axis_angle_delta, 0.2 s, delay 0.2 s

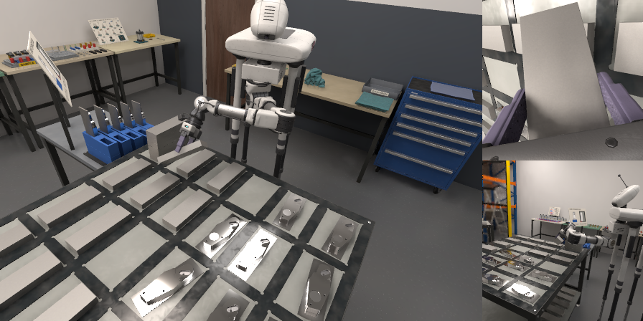R 720 -200 152, 58 -19 -80, -81 2 -59, 75. Base. Camera 1590 329 820, -78 -23 -58, -32 94 6

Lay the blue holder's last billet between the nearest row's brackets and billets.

position: -0.5 8.4 -1.9; rotation: -0.67 0.11 0.74 17.8; gripper: 6.5
base: 0.0 0.0 0.0
